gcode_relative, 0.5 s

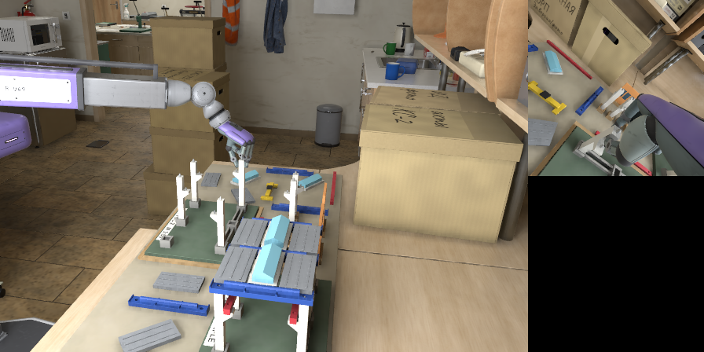R 731 367 186, 0 -2 -100, 99 12 0, 0, tips 17 34 122, 17 59 122, 7 33 70, -8 29 64, -17 31 56. Base. Camera 1170 -822 673, -27 88 -38, 95 30 2

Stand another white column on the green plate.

G91 G1 X0.6 Y0.2 Z-12.5
M100 (thumb) -1.5 -0.8 -0.1
